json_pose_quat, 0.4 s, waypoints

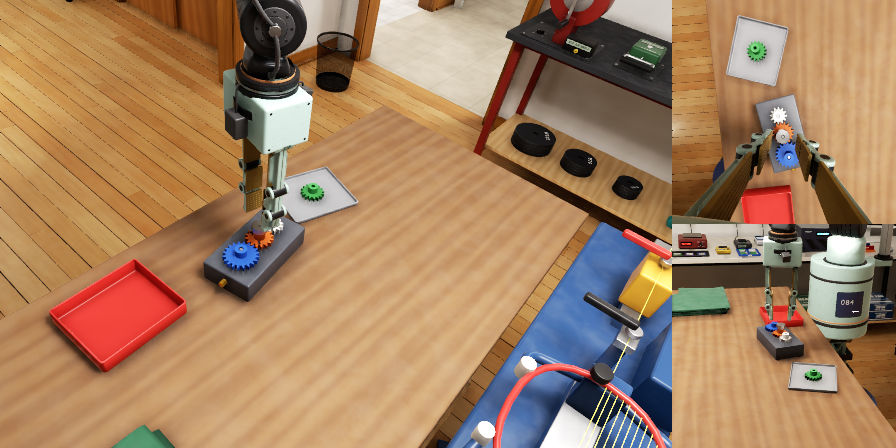R 547 -410 134, 0 0 -100, -21 -98 0, 46. Camera 73 -873 736, 61 39 -68, 64 -76 13
{"arm": {"position": [0.547, -0.410, 0.134], "rotation": [0.002, -0.994, 0.107, 0.001], "gripper": 0.046}}

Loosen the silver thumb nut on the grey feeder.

{"arm": {"position": [0.547, -0.407, 0.104], "rotation": [0.002, -0.994, 0.106, 0.000]}}
